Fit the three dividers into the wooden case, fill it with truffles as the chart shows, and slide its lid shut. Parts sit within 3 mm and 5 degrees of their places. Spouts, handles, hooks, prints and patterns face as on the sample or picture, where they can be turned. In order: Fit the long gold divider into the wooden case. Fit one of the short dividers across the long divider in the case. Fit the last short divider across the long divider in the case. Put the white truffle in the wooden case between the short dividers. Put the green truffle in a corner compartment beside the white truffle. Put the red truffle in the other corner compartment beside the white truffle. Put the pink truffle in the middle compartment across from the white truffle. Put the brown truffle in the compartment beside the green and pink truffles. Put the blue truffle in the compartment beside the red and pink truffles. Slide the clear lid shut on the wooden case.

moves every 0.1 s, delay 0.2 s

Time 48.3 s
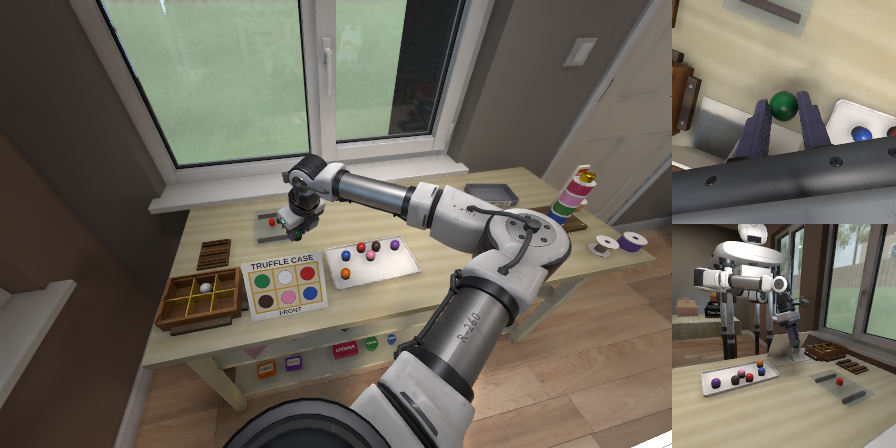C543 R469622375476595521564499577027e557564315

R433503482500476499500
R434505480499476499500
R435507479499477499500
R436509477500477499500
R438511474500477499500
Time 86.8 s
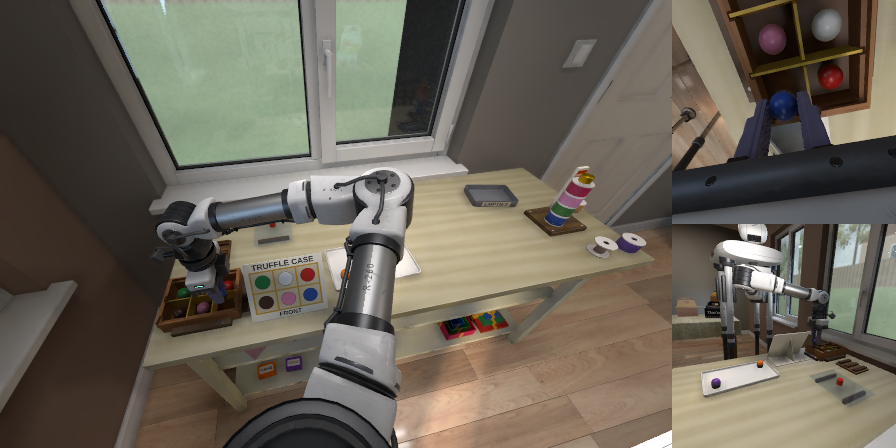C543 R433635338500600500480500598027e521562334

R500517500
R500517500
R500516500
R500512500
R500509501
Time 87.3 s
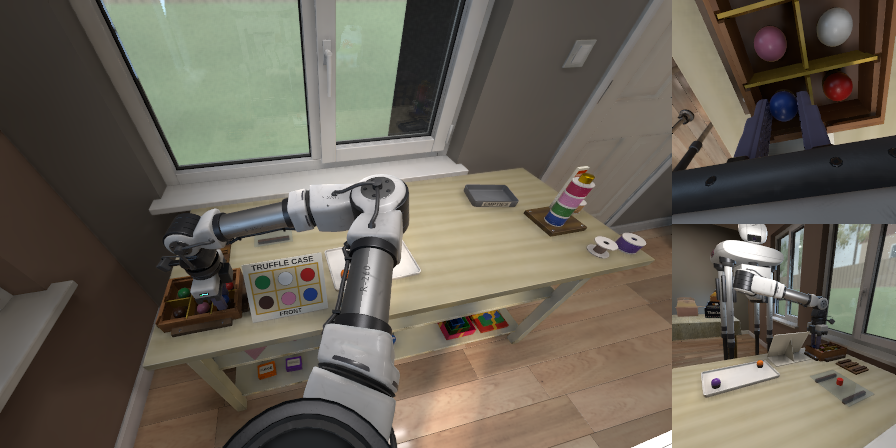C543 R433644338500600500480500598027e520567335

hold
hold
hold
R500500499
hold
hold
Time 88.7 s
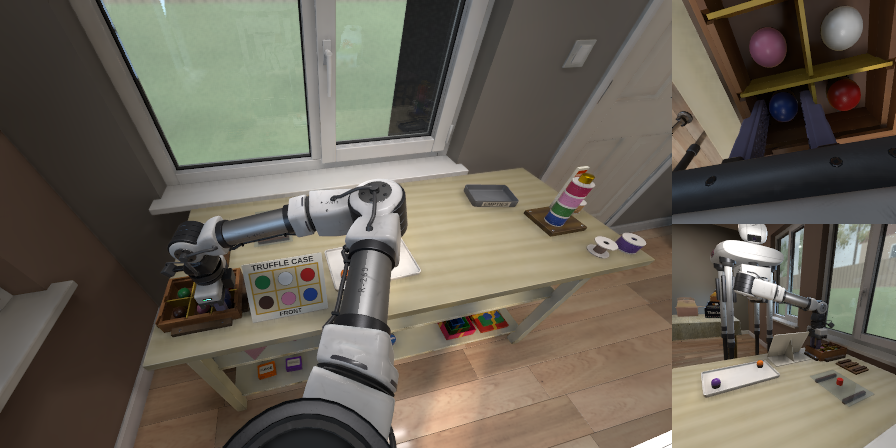C543 R433647339500600500480500598030e520568335

hold
R500492500
R500483500
R500476500
R501473502500501500500
R503472514500510502500e510491496
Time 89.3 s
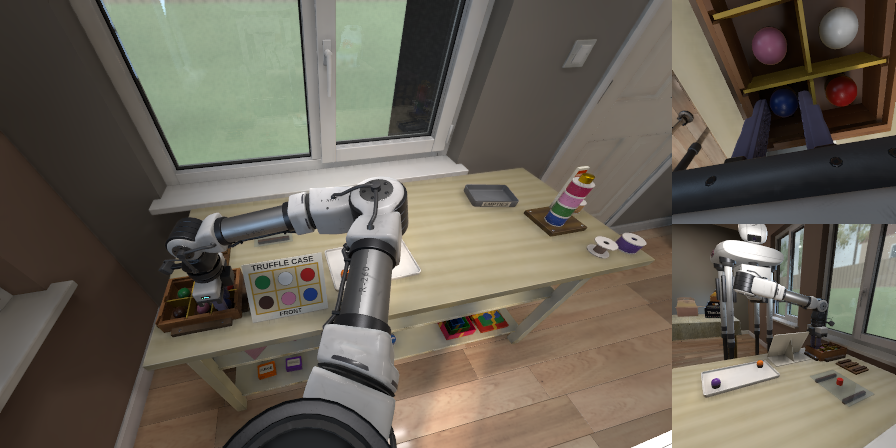C543 R433644338500600500480500598030e520566334

R505473528500521505500
R507480540500527507500
R509487547500528507500
R510492551501529507500
R510496553502529507510
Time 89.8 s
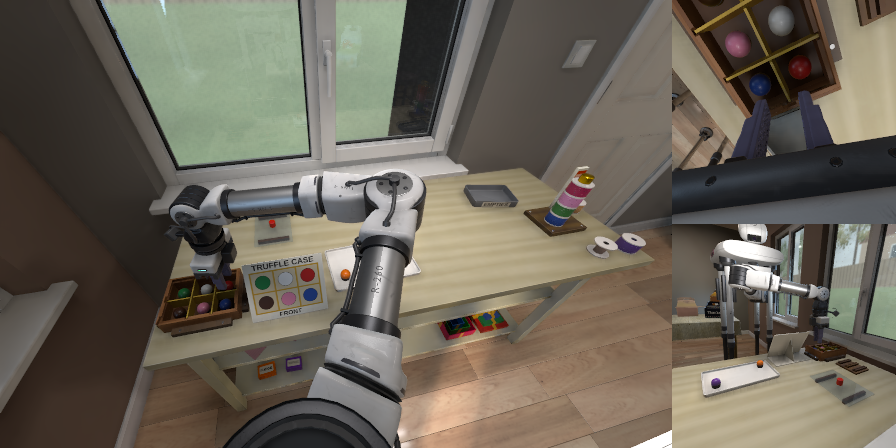C543 R434631348494600501504499600030e526562332

R510498553503529507500
R510500553504529506500
R511501553505529506500
R511503554505529505500
R511504554506529505500
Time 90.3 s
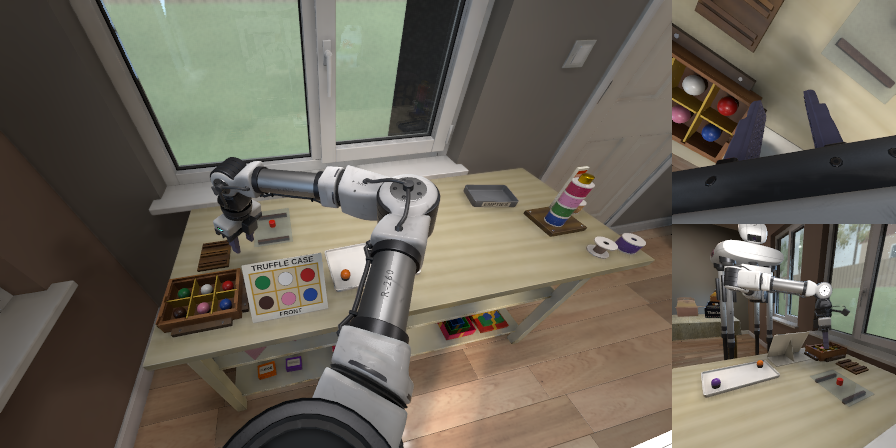C543 R440628376484598510554500584040e530564331

R511506553506529504500
R512508552507529504500
R512511549507527503500
R509512537506522502500
R505512523505515501500
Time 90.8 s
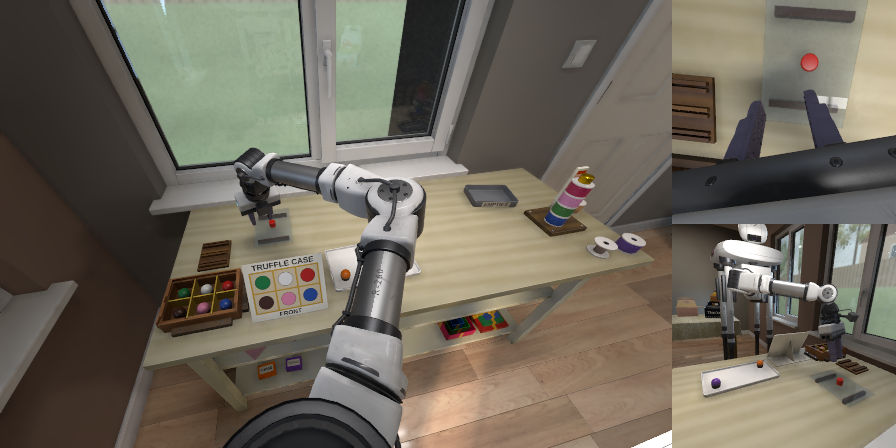C543 R447631406487594530592500540040e524567334

R502507511503508500500
hold
hold
hold
R500507499
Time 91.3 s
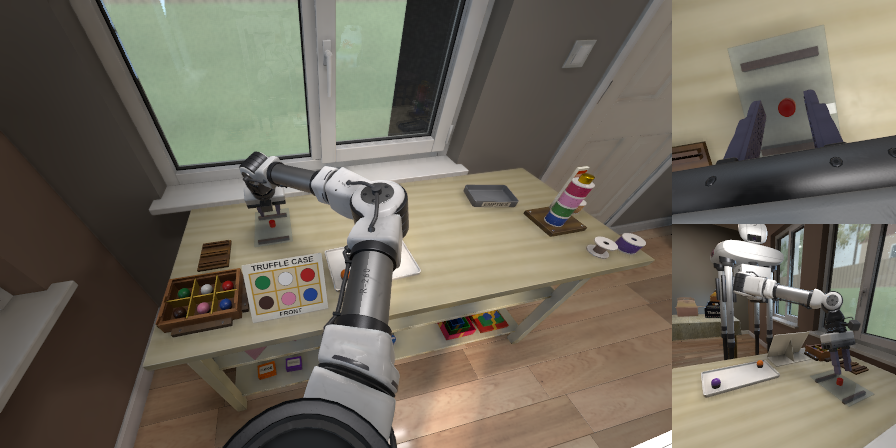C543 R449635415492593537598500521040e521569335

R500514498
R500519498500501500500
R500519498
R500517497500501500500
R500515497
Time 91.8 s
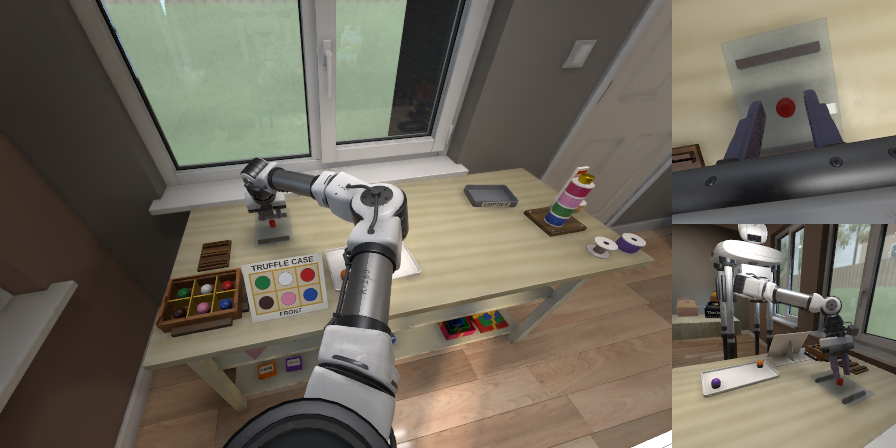C543 R449639415492593537598499521040e521571335

R500508499
hold
hold
R500500500500500500460
hold
hold
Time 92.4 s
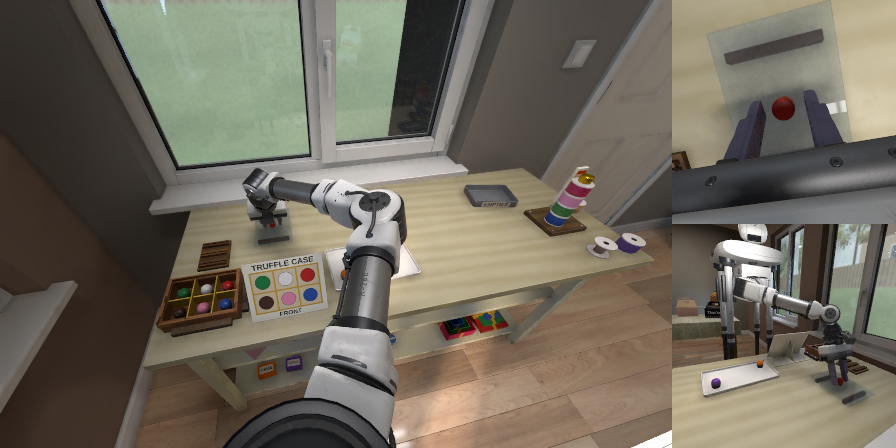C543 R449645414493593537598499520040e521573335

hold
hold
hold
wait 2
R500489500
R497479499500499500500
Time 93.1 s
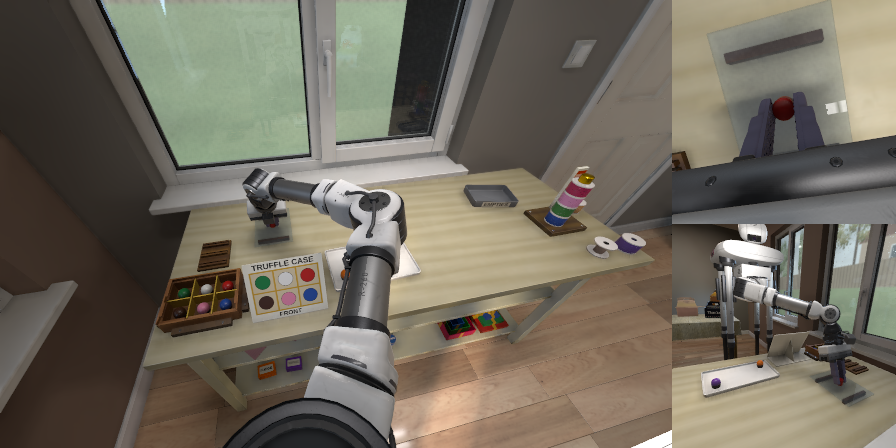C543 R449645414493593537598499520020e521574335

R482475492500491500500
R466478481500483500500
R460483465500477500500
R462486451500474500500
R468489442500472500500
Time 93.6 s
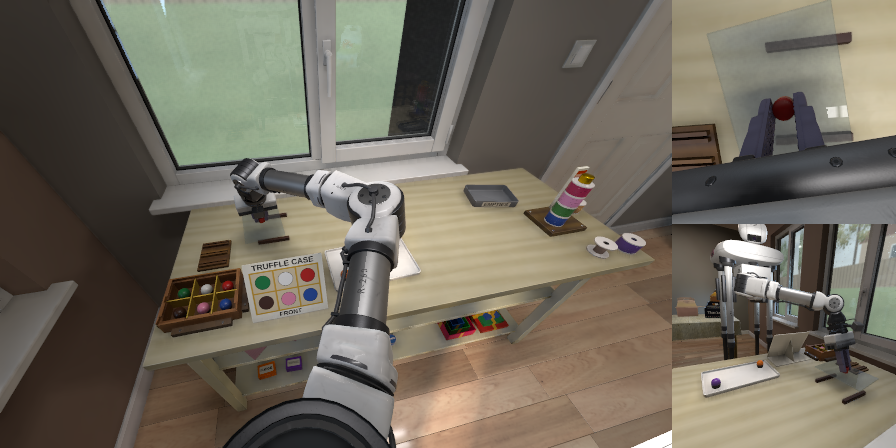C543 R438635406486593535592499540020e520568335

R472492439499472500500
R477494437499472500500
R479495435499472500500
R482496434499473500500
R484498433499473500500
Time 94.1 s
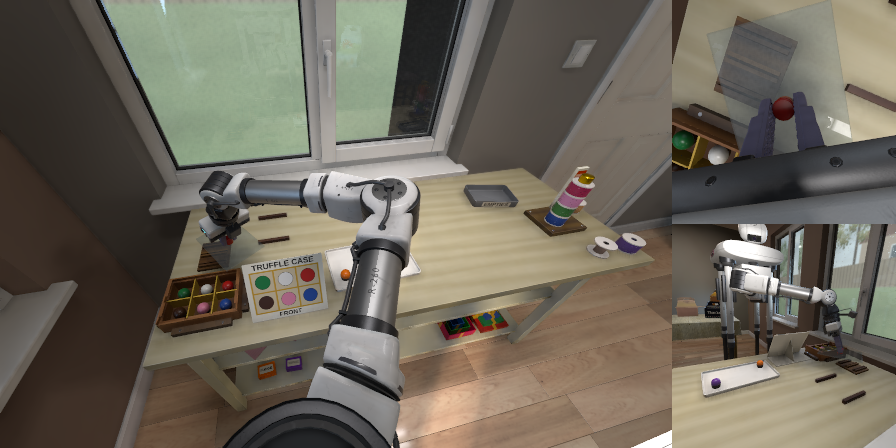C543 R423631374471593524561498580020e525565333

R487499433499472501500
R490500432500472500500
R493500432500472500500
R497501432499472500500
R503502433499473500500
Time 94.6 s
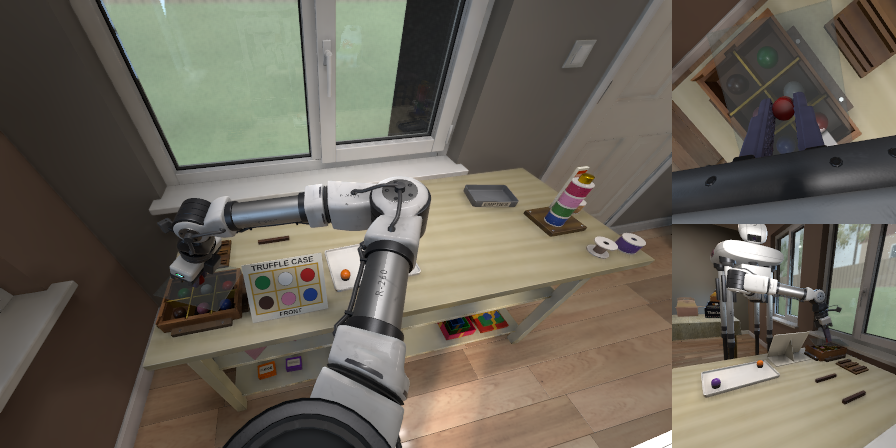C543 R417631339464593507515498599020e528565332

R510504437499475500500
R517507452499483500500
R520510470499492500500
R514514487
R505515496
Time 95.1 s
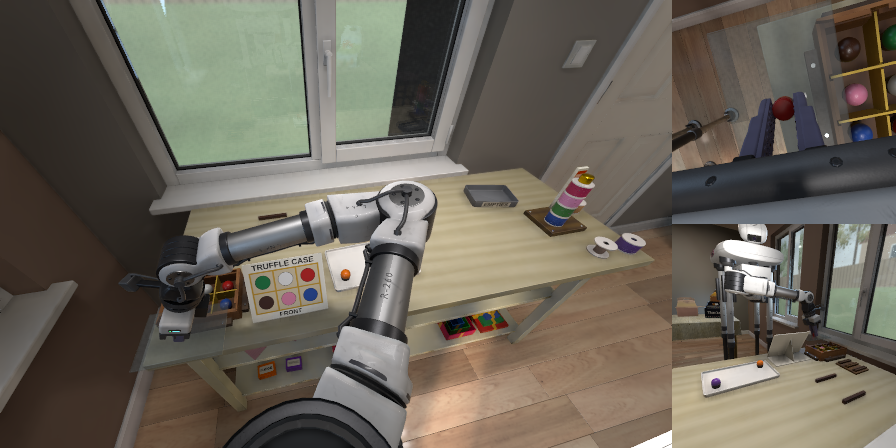C543 R422633313464593494480499598020e530567331

R500511500
R500504500
hold
hold
R500500501
R499500503
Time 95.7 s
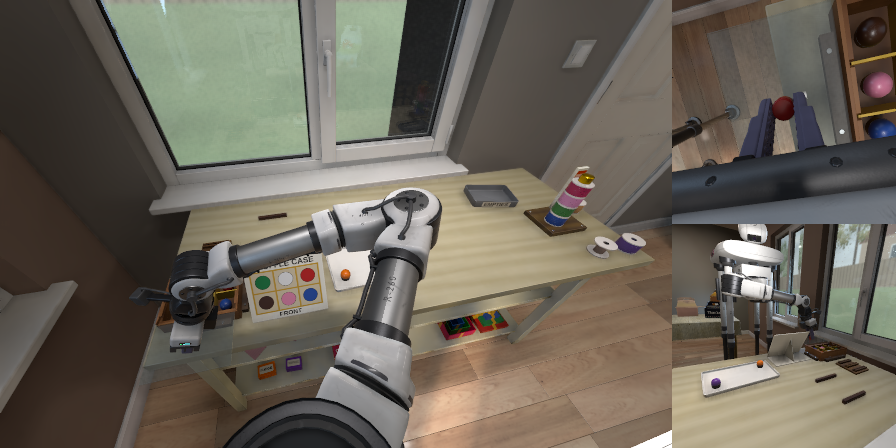C543 R424638311464593493479499598020e533570331

R499500504500501500500
R499500505
R499501506
R499502505
R499503504
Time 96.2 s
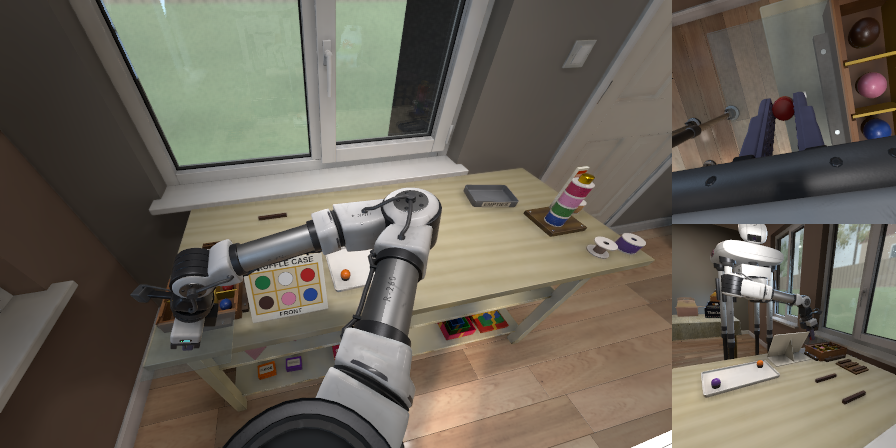C543 R424638313464593493480499598020e533570331

R499503504
R499503505
R499501505
R499500505
R499500506
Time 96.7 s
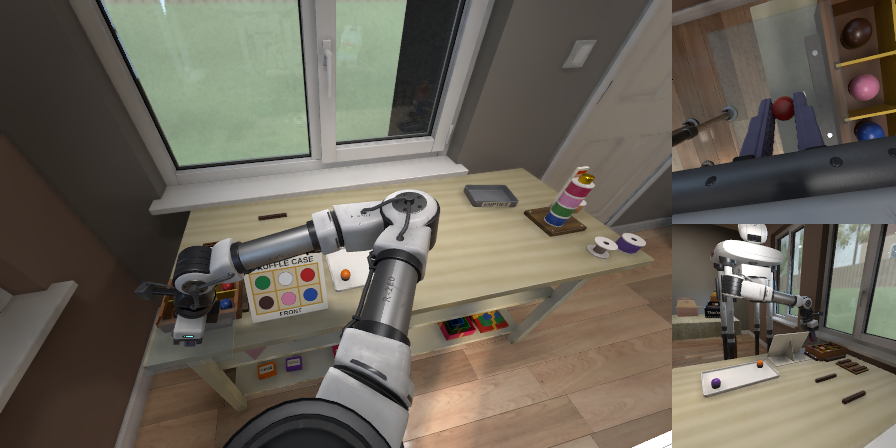C543 R423640315464593493480499598020e532571331

R499500505
R499500503
hold
hold
hold
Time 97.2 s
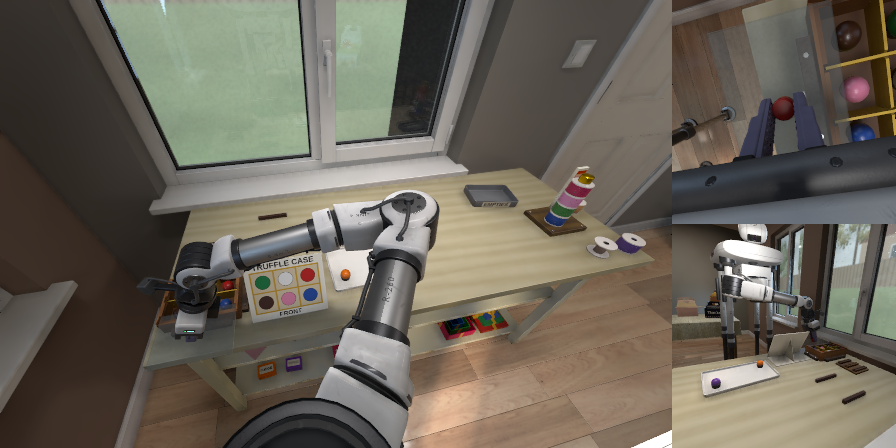C543 R423640317464593493480499598020e532571331

R498500508
R497500516
R496500521
R496500522
R495500522
R495500523
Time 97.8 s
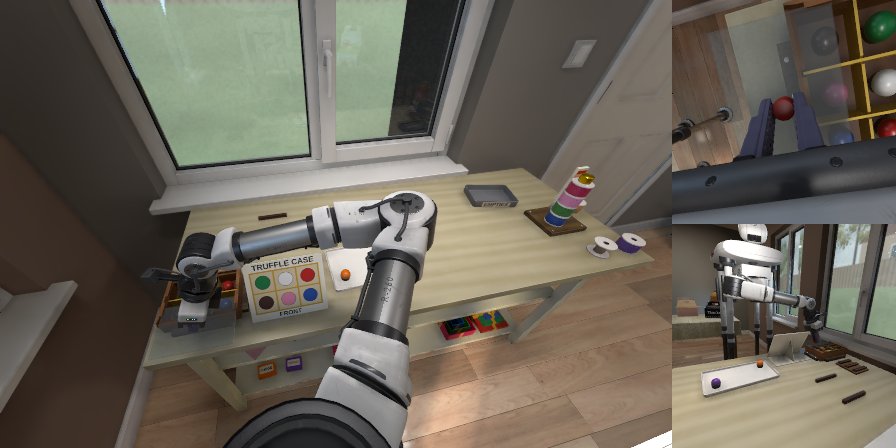C543 R421640325464593493480500598020e531572331

R495500523
R495500523
R495500522
R496500521
R497500516
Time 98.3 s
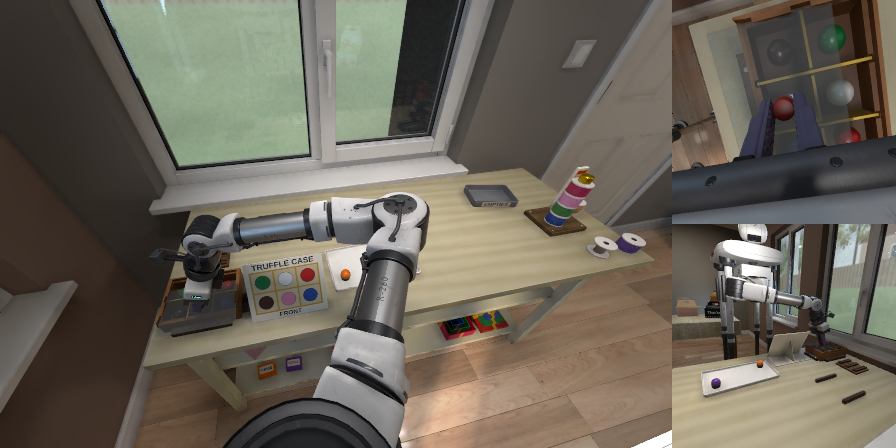C543 R419640336464593493480500598020e529573332

R498500510
R498500506
R499500505
hold
R500500501
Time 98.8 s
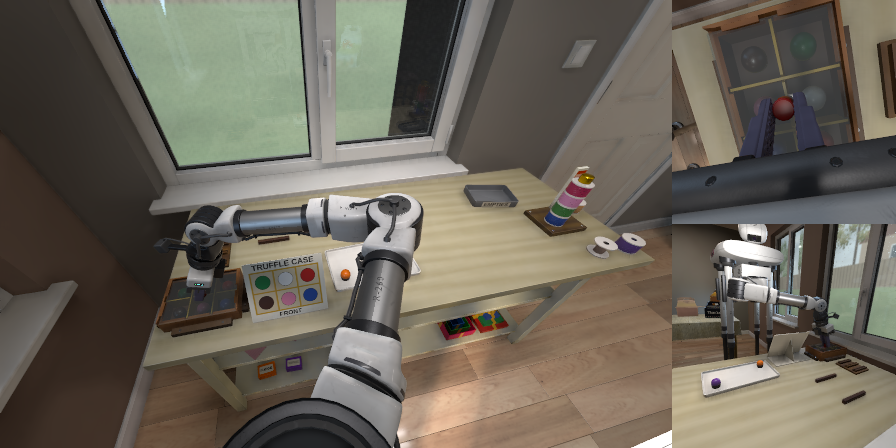C543 R417640342464593493480500598020e527574333

hold
hold
R500500501500500500516
hold
hold
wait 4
